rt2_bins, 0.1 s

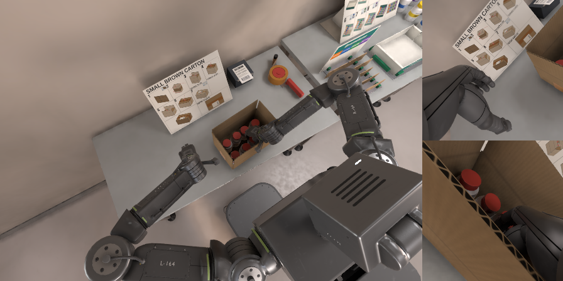R 395 -118 106, -17 -3 -98, 97 18 -17, 31, tips 13 18 104, 18 59 105, 3 64 105, -11 60 102, -23 58 92. L 431 167 279, -7 1 -100, -98 16 7, 62, tips 13 -2 105, 18 -76 106, 3 -77 105, -11 -77 102, -23 -78 90. Base. Camera 202 167 1061, 31 -11 -95, -55 -83 -8

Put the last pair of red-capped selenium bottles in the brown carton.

0 128 128 128 128 128 128 156 128 126 128 128 130 128 128 130 128 128 130 128 128 129 128 128 128 128 128 128 128 59 128 128 128 128 128 128 128 128 128 128 128 128 128 128 128 128 128 128
